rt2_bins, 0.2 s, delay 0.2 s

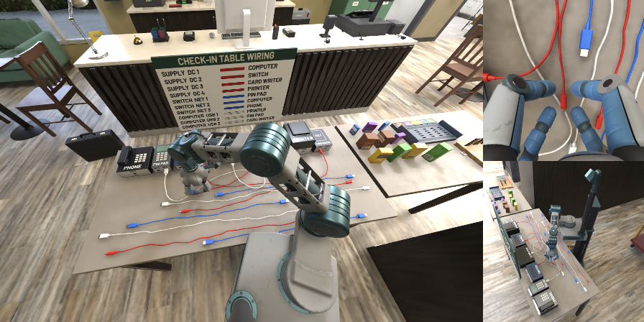R 283 458 63, 0 0 -100, -97 26 0, 37, tips 0 -28 157, 28 0 157, 0 28 158, -28 0 157. Base. Head 16 54. Camera 11 184 721, 57 16 -81, 28 -96 0

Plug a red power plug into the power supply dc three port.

0 126 131 117 130 129 129 197 128 128 128 128 128 128 128 128 128 128 128 128 128 128 128 128 128
